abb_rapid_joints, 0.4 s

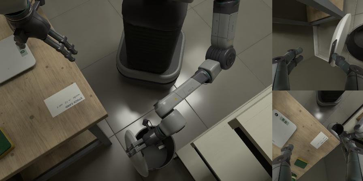R joints 159 39 -121 74 -55 104 119, 611 -240 1118, 0 0 -100, 0 100 0, 126, tips 0 -75 146, 12 74 147, -12 74 147. L joints 52 17 -41 86 41 -56 -15, 780 51 648, 49 -52 -70, -42 56 -71, 77, tips 0 47 145, 12 -47 146, -12 -47 146. Torso joints 106. Camera 879 70 1654, -35 -7 -94, -20 98 0
T_ROB_R: MoveAbsJ [158.9,38.5,-120.9,74.2,-55.4,103.6,119.3], vmax, fine, tool0;
T_ROB_R: g_MoveTo 126.1;
T_ROB_R: Set_thumb [0.0,-74.9,145.6];
T_ROB_R: Set_index [11.5,73.6,146.7];
T_ROB_R: Set_middle [-11.5,73.6,146.7];
T_ROB_L: MoveAbsJ [51.9,16.9,-40.8,85.8,41.2,-56.0,-15.1], vmax, fine, tool0;
T_ROB_L: g_MoveTo 77.3;
T_ROB_L: Set_thumb [0.0,47.3,145.4];
T_ROB_L: Set_index [11.5,-47.0,146.5];
T_ROB_L: Set_middle [-11.5,-47.0,146.5];
Set_torso [105.6];

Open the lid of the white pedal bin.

T_ROB_R: MoveAbsJ [158.9,38.6,-120.9,74.2,-55.4,103.6,119.3], vmax, fine, tool0;
T_ROB_L: MoveAbsJ [55.0,13.3,-42.0,80.7,40.4,-54.7,-15.1], vmax, fine, tool0;
T_ROB_L: g_MoveTo 77.9;
T_ROB_L: Set_thumb [0.0,47.7,145.4];
T_ROB_L: Set_index [11.5,-47.3,146.5];
T_ROB_L: Set_middle [-11.5,-47.3,146.5];
